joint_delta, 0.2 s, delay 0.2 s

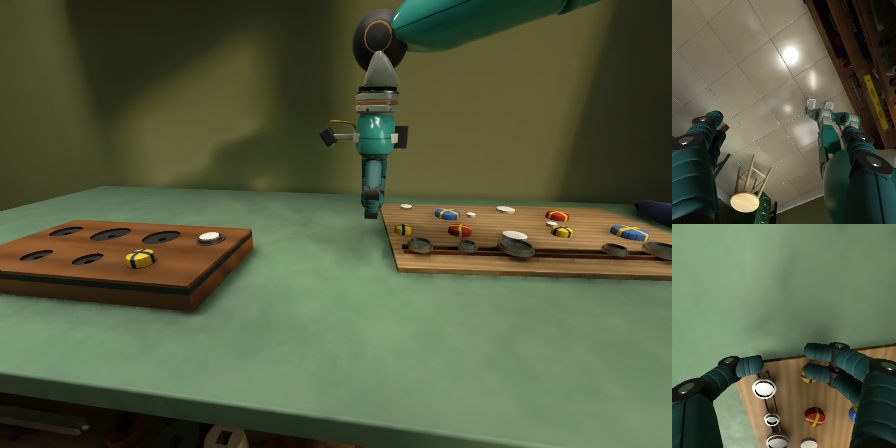R joints 88 93 -75 109 94 -74 86, 458 -377 57, 0 0 -100, 66 -75 1, 39, tips 0 -29 129, 12 27 131, -12 28 131. L joints -43 96 101 119 -61 115 -48, 272 425 312, -1 1 -100, 12 -99 -1, 126, tips 0 75 145, 12 -74 147, -12 -74 147. Torso joints 411. Base. Head -40 21. Camera 171 -60 200, 72 -60 -36, -64 -77 0

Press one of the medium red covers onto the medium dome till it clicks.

R422629492487547572342501t500500501i500500500m500500500
